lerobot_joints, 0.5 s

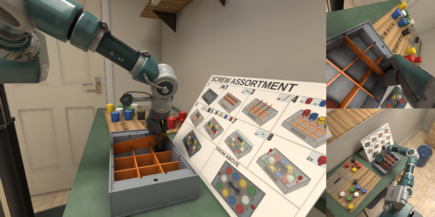R joints -60 110 29 79 138 -56 -111, 478 -452 919, 17 -22 -96, 1 98 -22, 0, tips 15 39 125, 24 51 126, 6 51 125, -10 39 66, -22 39 59. Torso joints 739. Base. Camera 284 -882 1162, 42 88 -25, 91 -42 3
{"j1.pos": -60.1, "j2.pos": 110.0, "j3.pos": 28.7, "j4.pos": 78.9, "j5.pos": 137.9, "j6.pos": -56.0, "j7.pos": -111.0, "grip.pos": 0, "thumb_x.pos": 15.2, "thumb_y.pos": 38.8, "thumb_z.pos": 125.2, "index_x.pos": 23.7, "index_y.pos": 50.8, "index_z.pos": 125.5, "middle_x.pos": 6.4, "middle_y.pos": 51.0, "middle_z.pos": 125.0, "ring_x.pos": -9.6, "ring_y.pos": 39.3, "ring_z.pos": 65.6, "little_x.pos": -21.6, "little_y.pos": 38.8, "little_z.pos": 59.4, "t1.pos": 738.6, "forward.pos": 0.0, "left.pos": 0.0, "turn_left.pos": 0.0}

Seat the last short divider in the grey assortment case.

{"j1.pos": -60.6, "j2.pos": 110.8, "j3.pos": 28.5, "j4.pos": 78.5, "j5.pos": 137.9, "j6.pos": -55.8, "j7.pos": -110.4, "grip.pos": 0, "thumb_x.pos": 18.8, "thumb_y.pos": 70.3, "thumb_z.pos": 108.9, "index_x.pos": 19.4, "index_y.pos": 37.3, "index_z.pos": 118.5, "middle_x.pos": 4.8, "middle_y.pos": 37.4, "middle_z.pos": 116.8, "ring_x.pos": -9.8, "ring_y.pos": 40.0, "ring_z.pos": 61.2, "little_x.pos": -20.9, "little_y.pos": 39.4, "little_z.pos": 54.7, "t1.pos": 738.4, "forward.pos": 0.0, "left.pos": -0.1, "turn_left.pos": 0.0}
